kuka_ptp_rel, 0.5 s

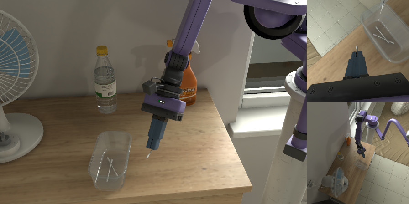R joints 39 -96 50 111 -72 -27 -149, 270 342 70, -13 59 -79, 98 21 0, 1. Camera -112 820 624, 51 -64 -57, -78 -62 0

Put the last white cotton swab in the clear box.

PTP_REL {A1 -26.83, A2 30.13, A3 -1.63, A4 -11.51, A5 -43.75, A6 -7.83, A7 27.58}
GRIP(0.1)
